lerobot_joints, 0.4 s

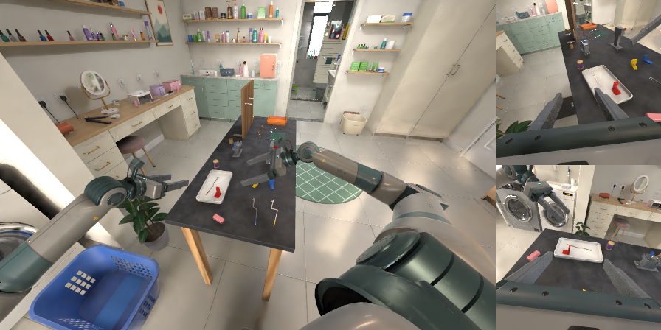R joints 11 67 -10 117 -86 46 -27, 593 -334 124, 58 65 -50, 75 -67 0, 128. L joints 59 25 -61 102 -128 53 13, 714 -62 112, 49 -68 -55, -81 -59 0, 80. Torso joints 643. Camera 129 -48 581, 67 -42 -61, -53 -85 0
{"right_j1.pos": 11.1, "right_j2.pos": 67.1, "right_j3.pos": -9.5, "right_j4.pos": 116.7, "right_j5.pos": -85.8, "right_j6.pos": 45.7, "right_j7.pos": -27.2, "right_grip.pos": 100, "left_j1.pos": 58.5, "left_j2.pos": 24.9, "left_j3.pos": -60.6, "left_j4.pos": 101.8, "left_j5.pos": -128.1, "left_j6.pos": 52.8, "left_j7.pos": 13.1, "left_grip.pos": 62, "t1.pos": 642.6}

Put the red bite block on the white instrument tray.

{"done": true}
